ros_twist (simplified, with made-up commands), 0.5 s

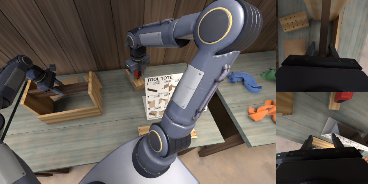R 391 -321 311, 0 0 -100, 0 -100 0, 66. L 632 40 221, -16 -30 -94, -90 44 1, 46. Base. Head -38 56. Camera 30 -44 833, 44 -34 -83, -61 -79 0

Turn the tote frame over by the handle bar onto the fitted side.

right_twist: {linear: {x: 0.000, y: 0.000, z: 0.000}, angular: {x: 0.00, y: 0.00, z: 0.00}}
right_gripper: {position: 0.066}
left_twist: {linear: {x: -0.003, y: -0.007, z: -0.019}, angular: {x: -0.01, y: -0.01, z: 0.00}}
left_gripper: {position: 0.006}
cmd_vel: {linear: {x: 0.000, y: 0.000}, angular: {z: 0.000}}
head: {pan: 0.00, tilt: 0.00}
